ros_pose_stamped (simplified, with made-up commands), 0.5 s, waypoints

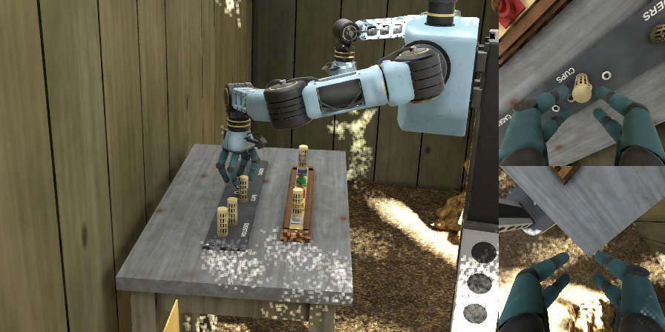R 339 -382 179, 0 0 -100, 86 -50 0, 34, tips 18 -25 131, 19 25 131, -19 25 131, -19 -26 131. L 523 59 70, 0 0 -100, 41 91 0, 36, tips 18 26 131, 19 -26 131, -19 -26 131, -19 25 131. Base. Camera -30 1675 734, 29 -89 -35, -95 -31 1
right_pose: {position: {x: 0.3388, y: -0.3818, z: 0.1786}, orientation: {x: 0.867, y: 0.498, z: 0.000, w: 0.001}}
right_gripper: {position: 0.0345}
right_thumb: {thumb_x: 0.0182, thumb_y: -0.0253, thumb_z: 0.1312}
right_index: {index_x: 0.0186, index_y: 0.0254, index_z: 0.1311}
right_middle: {middle_x: -0.0186, middle_y: 0.0253, middle_z: 0.1313}
right_ring: {ring_x: -0.0186, ring_y: -0.0257, ring_z: 0.1315}
left_pose: {position: {x: 0.5230, y: 0.0589, z: 0.0705}, orientation: {x: 0.211, y: 0.978, z: -0.002, w: 0.002}}
left_gripper: {position: 0.0360}
left_thumb: {thumb_x: 0.0182, thumb_y: 0.0263, thumb_z: 0.1309}
left_index: {index_x: 0.0186, index_y: -0.0259, index_z: 0.1310}
left_middle: {middle_x: -0.0186, middle_y: -0.0259, middle_z: 0.1308}
left_ring: {ring_x: -0.0186, ring_y: 0.0254, ring_z: 0.1307}
base: {forward: 0.0000, left: 0.0000, turn_left: 0.000}

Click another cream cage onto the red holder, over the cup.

right_pose: {position: {x: 0.3388, y: -0.3819, z: 0.1785}, orientation: {x: 0.867, y: 0.498, z: 0.000, w: 0.001}}
right_gripper: {position: 0.0352}
right_thumb: {thumb_x: 0.0182, thumb_y: -0.0253, thumb_z: 0.1313}
right_index: {index_x: 0.0186, index_y: 0.0253, index_z: 0.1312}
right_middle: {middle_x: -0.0186, middle_y: 0.0250, middle_z: 0.1313}
right_ring: {ring_x: -0.0186, ring_y: -0.0252, ring_z: 0.1314}
left_pose: {position: {x: 0.5230, y: 0.0590, z: 0.0705}, orientation: {x: 0.211, y: 0.978, z: -0.001, w: 0.002}}
left_gripper: {position: 0.0072}
left_thumb: {thumb_x: 0.0182, thumb_y: 0.0187, thumb_z: 0.1301}
left_index: {index_x: 0.0186, index_y: -0.0163, index_z: 0.1297}
left_middle: {middle_x: -0.0186, middle_y: -0.0171, middle_z: 0.1299}
left_ring: {ring_x: -0.0186, ring_y: 0.0164, ring_z: 0.1298}
base: {forward: -0.0001, left: 0.0001, turn_left: 0.000}
